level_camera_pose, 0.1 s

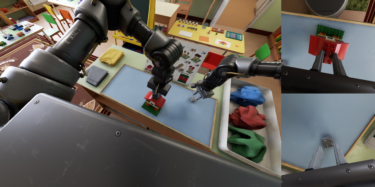R 390 589 312, 0 100 0, -21 0 98, 30. L 92 497 272, 0 100 1, -83 0 55, 25. Base. Camera 661, 0 87 50, 100 0 0
R597647328500600500479500598030 L523624318500600501417500555025 B500500500

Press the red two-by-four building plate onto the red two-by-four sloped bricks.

R597649328500600500479500598030 L522626318500600500416500555015
